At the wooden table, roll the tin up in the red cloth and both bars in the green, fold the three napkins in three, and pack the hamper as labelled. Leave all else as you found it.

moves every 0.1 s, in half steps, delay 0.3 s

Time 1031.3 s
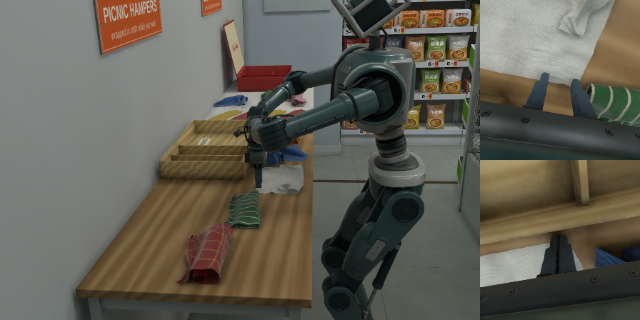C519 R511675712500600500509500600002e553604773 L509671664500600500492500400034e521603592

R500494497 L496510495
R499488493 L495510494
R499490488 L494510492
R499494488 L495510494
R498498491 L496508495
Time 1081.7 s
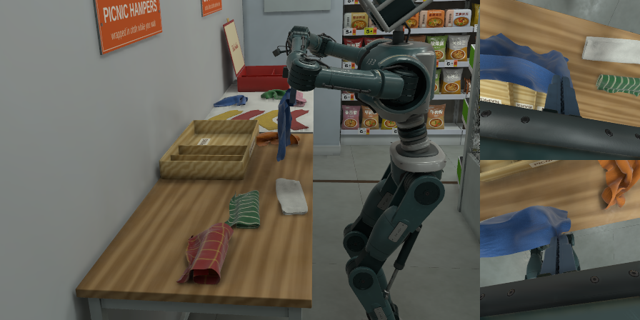C519 R551608743489599501512500599002e583573810 L545608700489599501488500401002e545569626

R552516495499500496500 L551516493
R550518496498500494500 L549516494499500496500
R543522496499500493500 L545522495498500494500
R533528497499500493500 L533528497498500491500
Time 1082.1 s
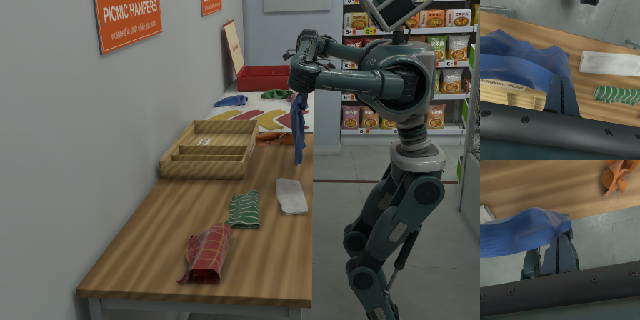C519 R560611742492600501512500599002e585574812 L555611699492600501487500401002e545569626

R507532499498500491500 L507532499498500491500
R481534502498500491500 L481534502499500493500
R465534504499500493500 L465534504499498493500
R460534504501498494500 L461534505501500494500
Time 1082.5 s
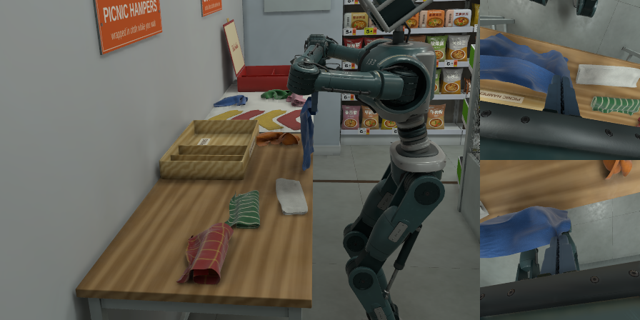C519 R566616742497600500512500599002e586577813 L561616698497600500487499401002e544573627

R460532504 L461532505500500497500
R461532505499500498500 L461532505500500497500
R461530505499500498500 L458532505
R460532504500500497500e489506493 L460532504499500498500
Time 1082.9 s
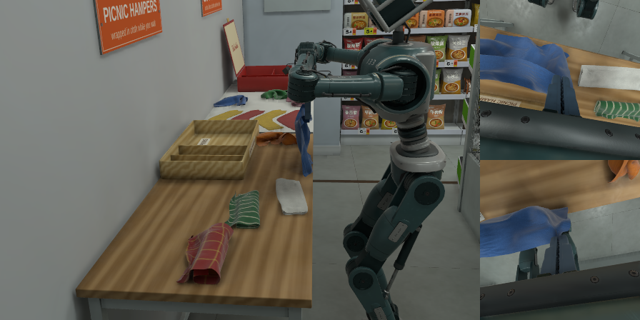C519 R558624743502600500512500599002e585581812 L553624699502600500488500401002e544578626

R460532504e490508490 L460530504499500498500e500506503
R460530504499500498500e491512492 L461530505500500497500e498510504
R461532505499500498500 L459532507
R461532505499500498500 L461532505500500497500
